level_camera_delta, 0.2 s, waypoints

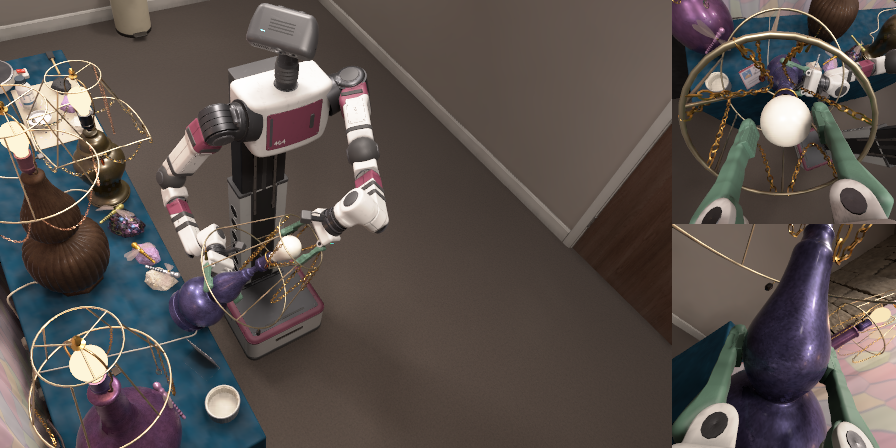R -146 1288 761, 28 -14 -95, -73 -68 -11, 87. L 29 1097 790, -67 74 -8, -44 -30 85, 68. Camera 1460, 10 78 62, 99 -12 0

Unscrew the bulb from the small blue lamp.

R501497502500500500490 L496503502488514499484
